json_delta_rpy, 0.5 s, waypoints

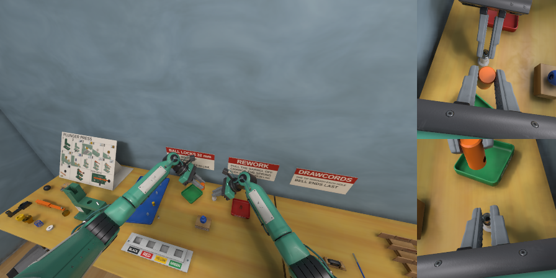R 663 41 54, 6 74 -67, 100 -7 0, 11. L 667 112 110, -7 -74 -67, -100 9 0, 23. Camera 145 12 743, 83 10 -54, 12 -99 0

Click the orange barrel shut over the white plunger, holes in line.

{"right": {"position": {"x": -0.1, "y": -0.1, "z": -1.5}, "rotation": {"roll": -0.1, "pitch": 0.0, "yaw": 0.0}, "grip": 0.30}, "left": {"position": {"x": 0.1, "y": 0.0, "z": -0.2}, "rotation": {"roll": 0.0, "pitch": -0.1, "yaw": 0.1}, "grip": 0.00}}
